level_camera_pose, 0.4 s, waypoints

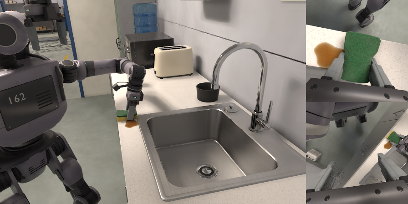R -350 122 791, 0 100 0, 55 0 83, 94. L -138 499 985, -25 97 -5, -21 0 98, 55. Camera 1426, -2 41 91, 100 5 0
R412531448500600500555500583094 L466625496475597495479500598055

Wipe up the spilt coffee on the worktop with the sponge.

R413531448500600500555500583094 L469625482475597495479500598054
